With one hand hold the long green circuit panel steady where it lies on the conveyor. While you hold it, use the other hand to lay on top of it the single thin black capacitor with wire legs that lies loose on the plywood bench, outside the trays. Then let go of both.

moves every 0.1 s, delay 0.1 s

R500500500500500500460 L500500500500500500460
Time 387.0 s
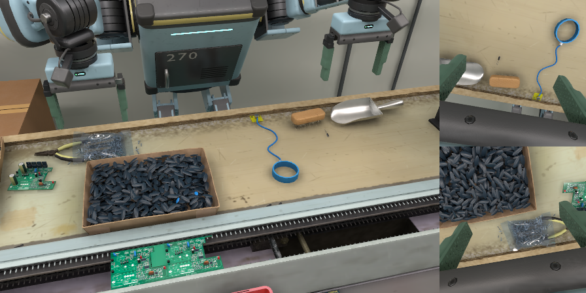C538 R439611412500600500402500481110e382572461 L573601440500600499402500479110e609568506

R502502496499500500460 L500504502499500500460
R505506488498499499460 L500510506498501500460
R510512477495498499460 L501520512497502499460
R515518466492498498460 L501530518495503499461
R518520460491498497460 L502537522494503499500
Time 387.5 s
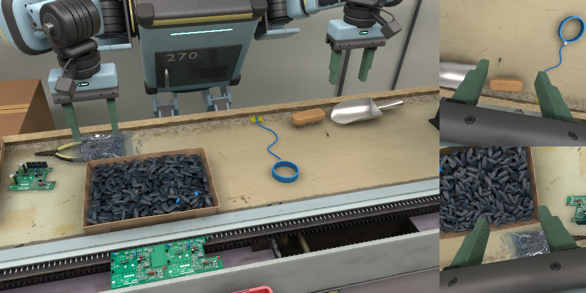C538 R443616402502600493402500479047e387575457 L573610445501600494402500482044e614572511

R520521457491498497460e522508487 L501540523493504499500e521519526
R520522456490497498467e524508487 L500540523493504499500e519518527
R519522456490497498500e524511487 L501540524493504499500e517520527
R519522456490498497500e525514487 L501539523493504500500e515522526
R520522456490498497500e527516488 L501537522494503500500e513521525
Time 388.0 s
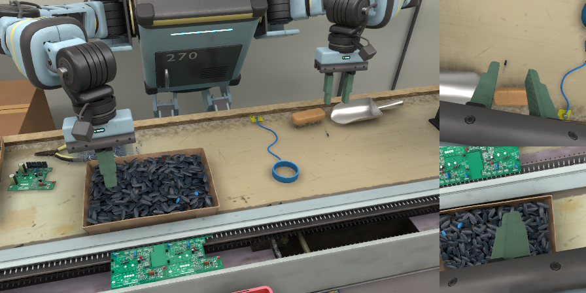C538 R453628378507597477403500474000e400581450 L573632458502598480401500490034e625584525

R518524459491498497500e528518489 L500531519495503499500e509515520
R514528463494498498500e529519490 L500522513496502499500e506510515
R509527471496499499500 L500511507e503506508
R506521481 Le502504503
R503512490
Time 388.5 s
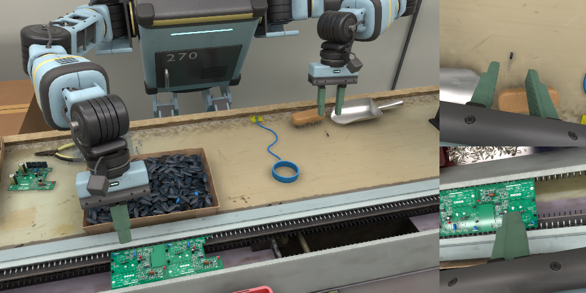C538 R459642361510594468404500472000e414590445 L574642464502597474400500493034e628589532

hold
L500500500
R499500500
hold
hold
R501504497 L501504498496500500488
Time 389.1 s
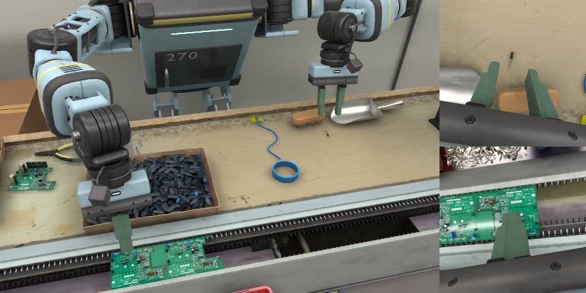C538 R459643360510594467404500472000e415591444 L574642464502597475400500492034e628589532

R501508493 L501509496491500499500
R502514488 L501514494486500499500
R503517484 L502517492483500499500
R503518486 L502518492483499499500
R502515490499499500500 L501516493485499499500
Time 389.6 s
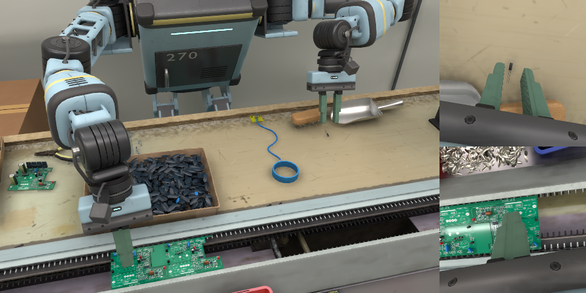C538 R460649354510594468404500472000e427597443 L574649461504589454400500492022e630596538

R501512495 L500513495490500499500
R500510498 L500511496495500499500
R500507499 L500509497498500500500
R500505500 L501506498
L501503499
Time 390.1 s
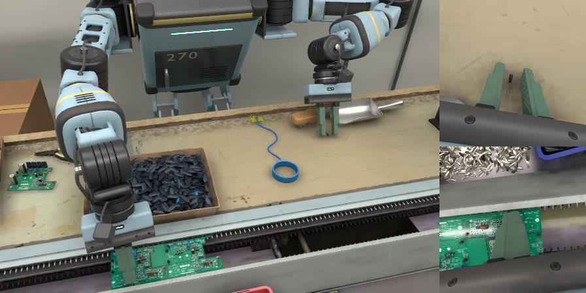C538 R460654352510594467404500471000e430600443 L574655459505582442400500492022e630599540

hold
hold
L501502499
L501501499500500500478
hold
hold
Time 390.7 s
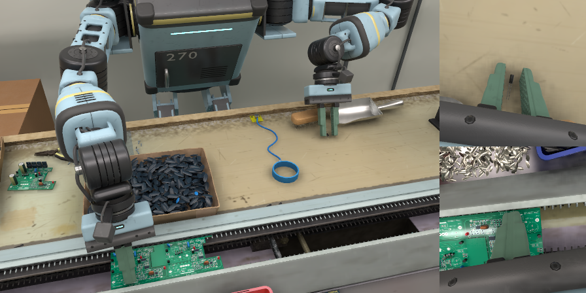C538 R460654352510594466404500471000e430600443 L575655459505581442400500492006e631599540

hold
hold
hold
L499495499
L499487498
Re500501500 L497477496501501500500e499489498
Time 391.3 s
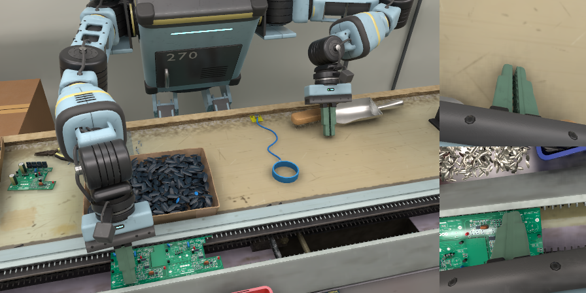C538 R460654352510594467404500471000e430600443 L574653459504581442400500492004e630598540

L494471492501503500500e498484494
L485470483500506500500
L476473473499508500500
L469480466498510501500
L465488463498511501500
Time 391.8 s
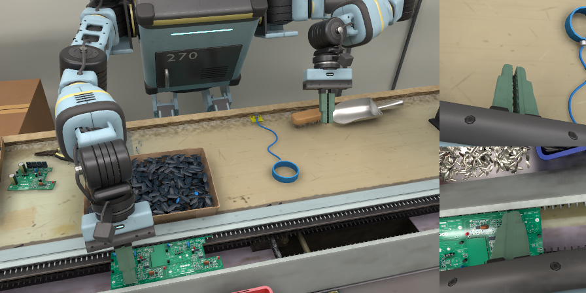C538 R460654352510594466404500471000e430600443 L566639450499581442400500502004e627590527

L464495461499512501500
L463499460499512501500e480492458
L462501460498511501500e476493458
L463500460498511500500e475495461
L463500459498512501500e474500463
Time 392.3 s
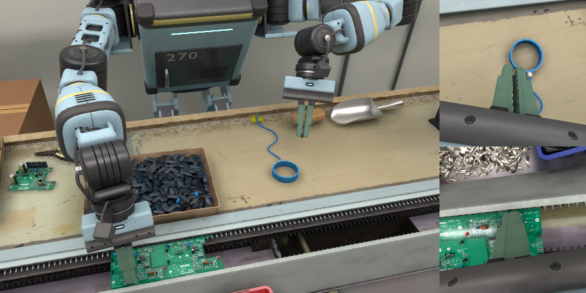C538 R460654352510594467404500471000e430600443 L545636429485580442403499524004e614586504

L463500460498512501500e473501466
L463501460498511501500
L463501460498511501500
L463500460498512501500
L464500461498512500500e463505471
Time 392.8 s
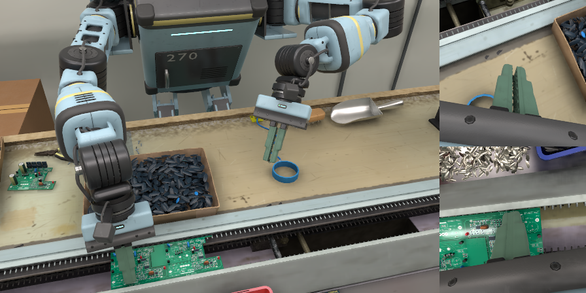C538 R460654352510594467404500471000e429600443 L524636407471578444411498545004e597588486

L464500460499511500500
L464501460499511501500
L464502460498511501500
L464502460498511501500
L468507465498508500500
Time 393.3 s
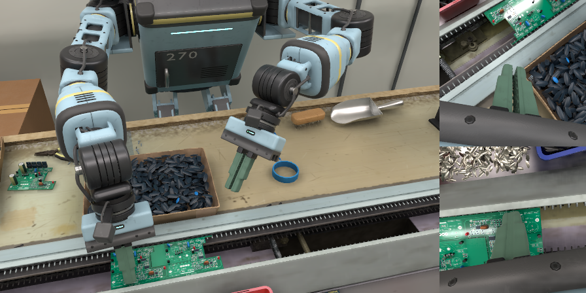C538 R460654352510594467404500471000e430600443 L503636386458576451422499563004e571595472

L473513470498505500500
L479515475499503500500
L486516481
L493511489
L498506495
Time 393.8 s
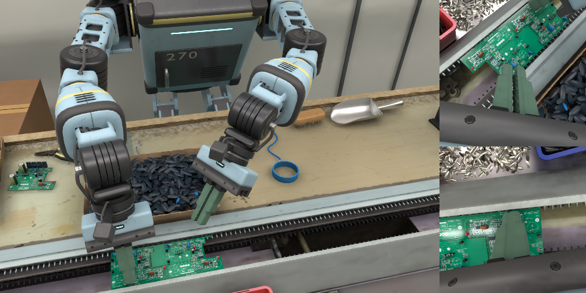C538 R460654352510594467404500471000e430600443 L491643373455576453428499569004e548602468

hold
hold
hold
R500504500 L500504499
R500503500 L500509498
L499514497
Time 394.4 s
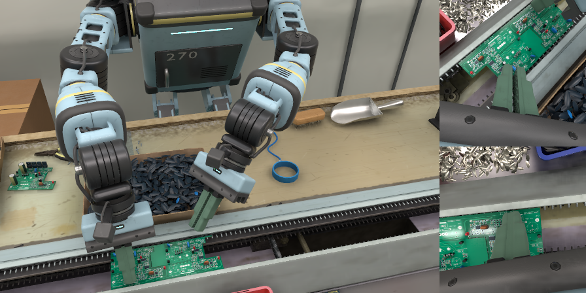C538 R460654352510594467404500471000e430600443 L491644372455576453427500569004e546604468

L500517496
L500515497499500500500
L500511498
L500508499
L500504500
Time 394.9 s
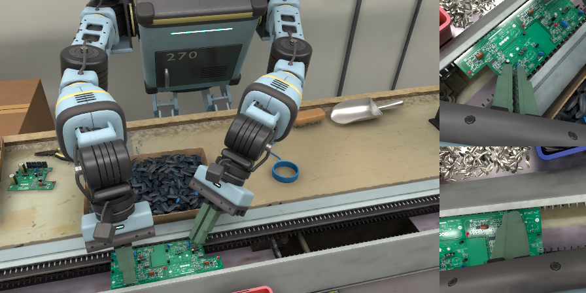C538 R460654352510594467404500471000e430600443 L491652371455575452427500569004e544608469

L500502500
hold
hold
hold
hold
L500501499500500500510
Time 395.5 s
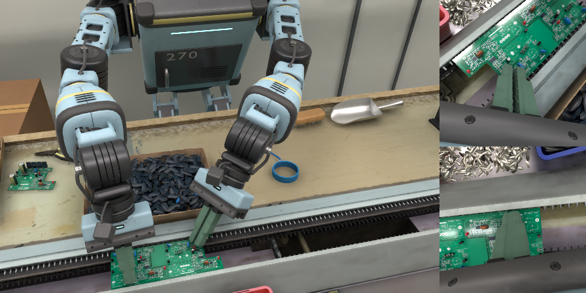C538 R460654352510594467404500471000e430600443 L490652371455575452427500569004e544608469

L500501499500500500509
hold
hold
L500500500
L500496500
L501491500500500500540
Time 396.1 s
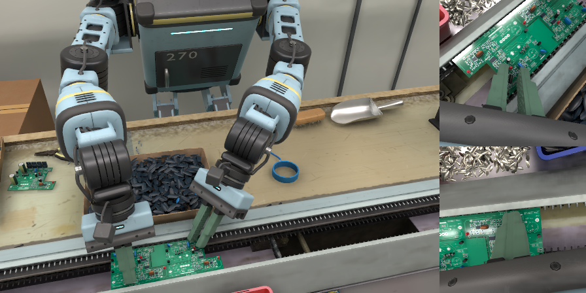C538 R460654352510594467404500471000e430600443 L490652371455575452427500569013e544608469

R500502500 L502481503500500500540
R500500500501500500540 L503472508500500500540e524481498
R500492502500500500540 L505468516500500500540e536476501
R499483504500500500540 L507467525501500500540e542476505
R495471508500501500540 L506466533501500500540e543475509
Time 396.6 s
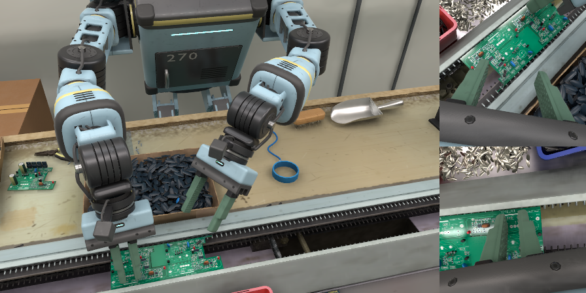C538 R460650353510594467404500471029e427598443 L493637378455575452427500569073e559598469

R492462516500500500540 L506469539500500500537e543474512
R485457521500500500540 L504475535e533476512
R481458524501500500540 L502482526
R483465520501500500538 L501490514
R487478515
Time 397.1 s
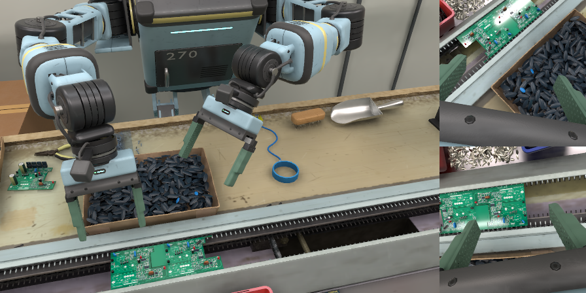C538 R453629364510594467404500471101e408584447 L495625393455575452427500568110e574587474

R493487507
hold
R500499501
L500500500
hold
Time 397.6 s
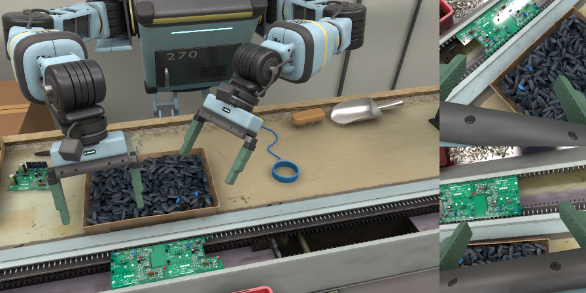C538 R451626366510594467404500471110e405582448 L495625393455575452427500569110e574587474

hold
hold
hold
hold
hold
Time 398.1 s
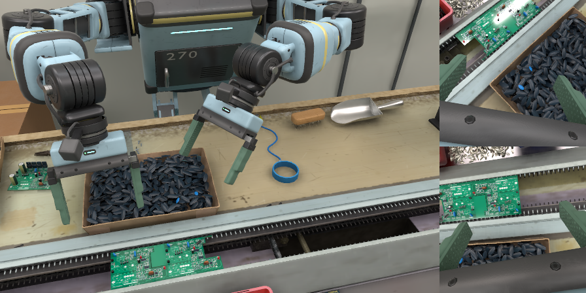C538 R451626366510594468404500471110e405582448 L495625393455575452427500569110e574587474

done
